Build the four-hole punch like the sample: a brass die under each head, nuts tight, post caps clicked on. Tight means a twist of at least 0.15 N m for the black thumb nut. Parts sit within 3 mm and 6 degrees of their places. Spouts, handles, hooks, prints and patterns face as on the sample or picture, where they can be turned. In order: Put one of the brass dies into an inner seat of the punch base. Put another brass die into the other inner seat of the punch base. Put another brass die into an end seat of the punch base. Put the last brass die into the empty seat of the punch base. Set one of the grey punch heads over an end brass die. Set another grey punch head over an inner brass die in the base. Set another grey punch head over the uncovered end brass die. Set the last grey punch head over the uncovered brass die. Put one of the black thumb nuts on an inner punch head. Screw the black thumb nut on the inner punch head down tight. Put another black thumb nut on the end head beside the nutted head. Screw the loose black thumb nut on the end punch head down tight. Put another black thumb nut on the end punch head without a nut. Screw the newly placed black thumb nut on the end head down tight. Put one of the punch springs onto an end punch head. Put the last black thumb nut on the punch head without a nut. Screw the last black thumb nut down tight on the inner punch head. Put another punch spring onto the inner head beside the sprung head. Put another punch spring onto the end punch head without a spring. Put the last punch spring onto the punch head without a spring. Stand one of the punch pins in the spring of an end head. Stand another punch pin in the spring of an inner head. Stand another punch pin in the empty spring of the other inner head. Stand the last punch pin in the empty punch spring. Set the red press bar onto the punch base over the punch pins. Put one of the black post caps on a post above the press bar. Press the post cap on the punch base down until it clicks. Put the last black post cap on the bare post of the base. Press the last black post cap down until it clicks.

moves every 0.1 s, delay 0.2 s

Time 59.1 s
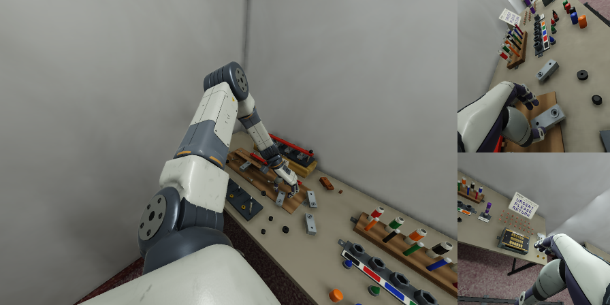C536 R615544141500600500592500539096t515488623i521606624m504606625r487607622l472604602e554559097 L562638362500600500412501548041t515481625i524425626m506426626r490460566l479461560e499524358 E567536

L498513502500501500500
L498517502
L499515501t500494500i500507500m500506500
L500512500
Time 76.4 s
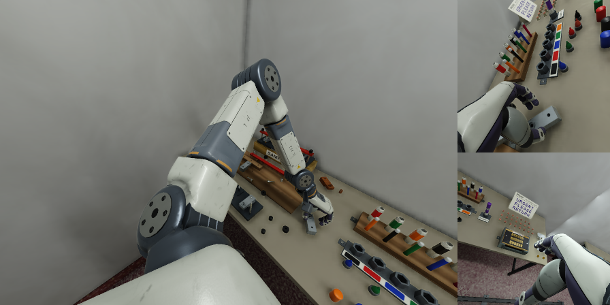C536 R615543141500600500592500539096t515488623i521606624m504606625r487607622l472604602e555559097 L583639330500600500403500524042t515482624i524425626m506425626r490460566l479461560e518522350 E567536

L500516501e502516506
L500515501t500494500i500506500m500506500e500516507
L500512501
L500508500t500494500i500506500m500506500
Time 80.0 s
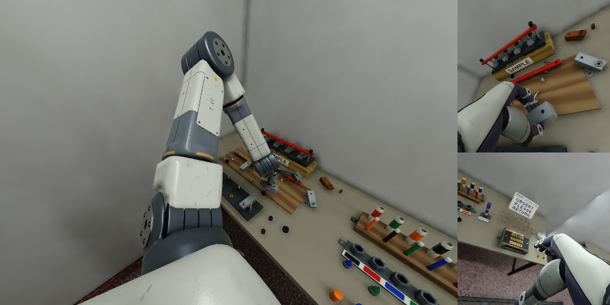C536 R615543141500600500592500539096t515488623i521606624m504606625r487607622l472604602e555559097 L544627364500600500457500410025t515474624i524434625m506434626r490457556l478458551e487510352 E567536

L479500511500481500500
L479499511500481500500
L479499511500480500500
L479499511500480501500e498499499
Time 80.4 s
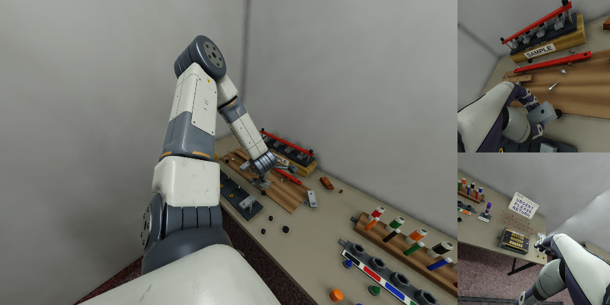C536 R615543141500600500592500539096t515488623i521606624m504606625r487607622l472604602e555559096 L535627369501600500484500401025t515474624i524434625m506434626r490457556l478458551e482512353 E567536

L477500511500481501500e499499499
L476501512501481500500e496499499
L475501512500480500500
L473501512500480500500
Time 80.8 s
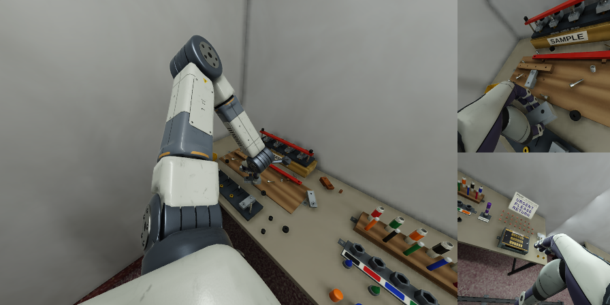C536 R615543141500600500592500539096t515488623i521606624m504606625r487607622l472604602e554559097 L526627374500600500512500401025t515474624i524434625m506434626r490457556l478458551e480512353 E567536

L472500511500481500500
L469501512500481501500
L466502513500481501500e492499499
L465504514500482500500e492499499
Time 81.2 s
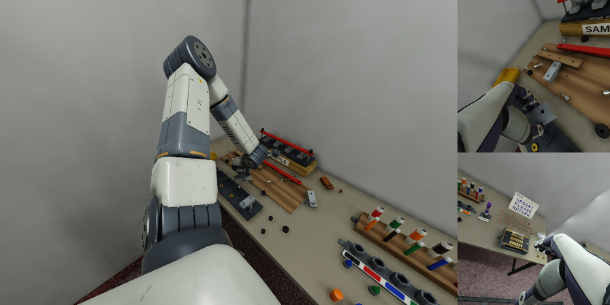C536 R615543141500600500592500539096t515488623i521606624m504606625r487607622l472604602e555558097 L515627379501600500539500408025t515474624i524434625m506434626r490457556l478458551e476512353 E567536

L466506513500484500500e491500499
L471508510500488500500e492503500
L481508507500493500500
L491506503500497501500
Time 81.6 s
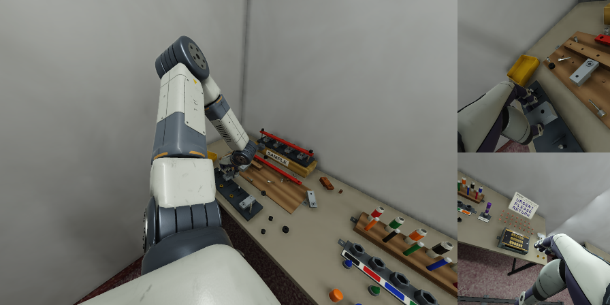C536 R615543141500600500592500539096t515488623i521606624m504606625r487607622l472604602e555559097 L501629384500600500561500421025t515473624i524434625m506434626r490457556l478458551e472512353 E567536

L497503501
hold
hold
hold
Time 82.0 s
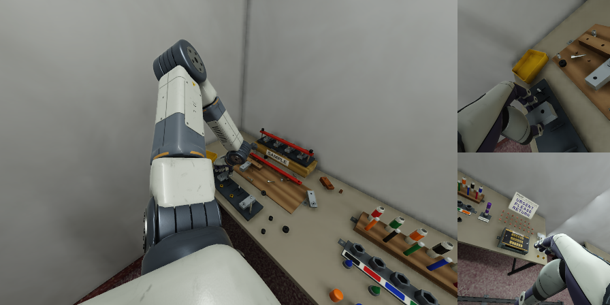C536 R615543141500600500592500539096t515488623i521606624m504606625r487607622l472604602e555558097 L497631386500600500564500423025t515474624i524434625m506434626r490457556l478458551e472513353 E567536

hold
L500501499
L499503498
L499504498500499500500
L500505499
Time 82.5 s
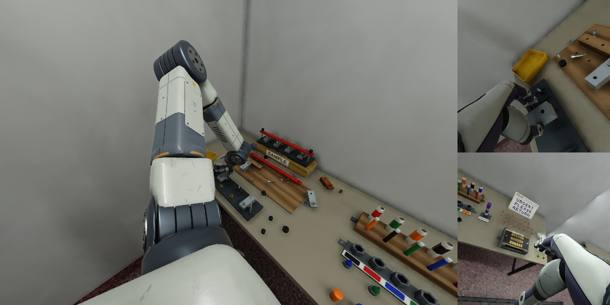C536 R615543141500600500592500539096t515488623i521606624m504606625r487607622l472604602e555559097 L497632385500600500564500423025t515474624i524434625m506434626r490457556l478458551e471514354 E567536

L500505500
L500506500
L499506500
L499506499
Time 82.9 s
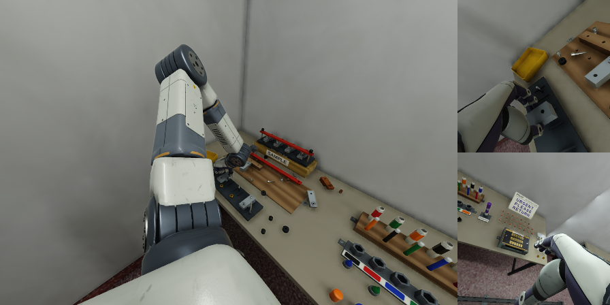C536 R615543141500600500592500539096t515488623i521606624m504606625r487607622l472604602e555558097 L497634385500600500565500424025t515474624i524434625m506434626r490457556l478458551e471516355 E567536

L499505499
L500505499
L500506500
L500506500
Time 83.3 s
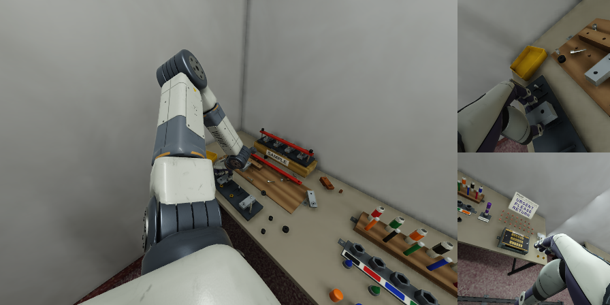C536 R615543141500600500592500539096t515488623i521606624m504606625r487607622l472604602e555558097 L497636385500600500565500424025t515473624i524434625m506434626r490457556l478458551e471518356 E567536

L500506500t503477493r500499500
L500505500
L500506500
L500506500
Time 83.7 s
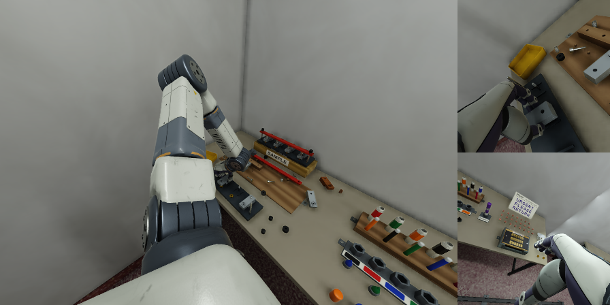C536 R615543141500600500592500539096t515488623i521606624m504606625r487607622l472604602e555558097 L497639385500600500565500424025t516474624i524434625m506434626r490457556l478458551e471521357 E567536

L500506500
L501505500e502504502
L501505500e502504502
L500505500e501504502
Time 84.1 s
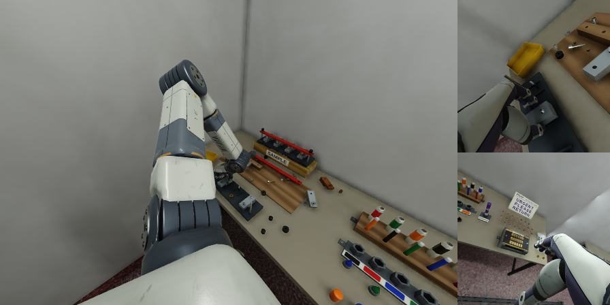C536 R615543141500600500592500539096t515488623i521606624m504606625r487607622l472604602e555558097 L497642385500600500565500424025t516473624i524434625m506434626r490457556l478458551e471524358 E567536

hold
hold
L500501500500500499500
hold
hold
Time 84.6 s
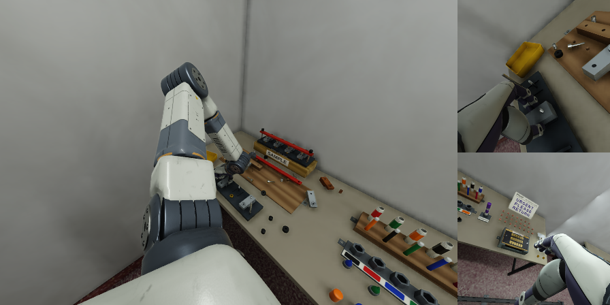C536 R615543141500600500592500539096t515488623i521606624m504606625r487607622l472604602e555559097 L497643385500600500565500424025t516473624i524434625m506434626r490457556l478458551e471525359 E567536

Lt502481494i499509497m500509496
L501501500t500493499i499504499m500504499
Lt500501500i500499500m500499500
Lt500503500i500497500m500497500
Lt500505500i500495500m500495500
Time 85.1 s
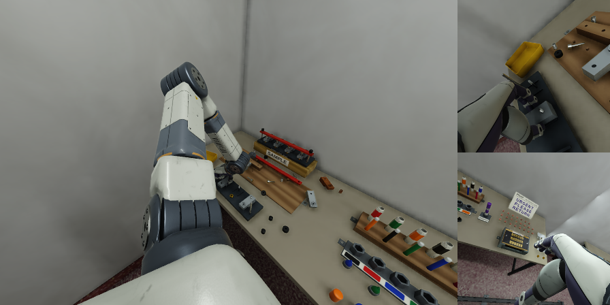C536 R615543141500600500592500539096t515488623i521606624m504606625r487607622l472604602e555559097 L497643385500600500565500424027t516475625i524433625m506433626r490457556l478458551e471525359 E567536

Lt500505500i500495500m500494500r500500503l500500502
Lt500503500r500502506l501502505
Lt500501500i500499500m500499500r500501503l501503504
Lt500499500r500502505l501502504
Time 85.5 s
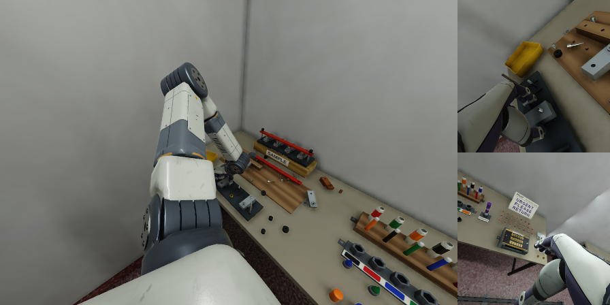C536 R615543141500600500592500539096t515488623i521606624m504606625r487607622l472604602e554559097 L497643385501600500565500424037t515480624i524428626m506427626r490458559l478459553e471525359 E567536

Lr500502503l500500503
L500499500r500502503
L500492500r500500502l500500502
L501485502t499503500i500498500m500498500r500500502
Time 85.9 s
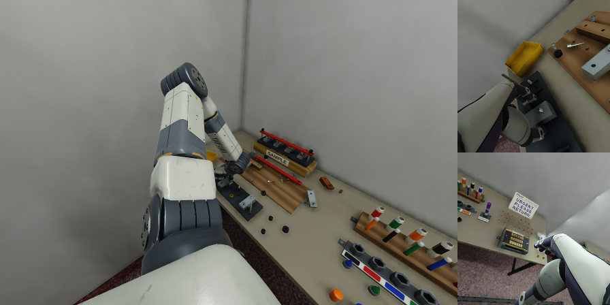C536 R615543141500600500592500539096t515488623i521606624m504606625r487607622l472604602e555559097 L497643385501600500565500424036t516479624i524428626m506428626r490460564l478460558e471525359 E567536

L510479512500499500500
L522477524500498500500i500498500r500500501
L531482535500497501500t500501500l501500501e513502503
L535490541500496501500e519513508
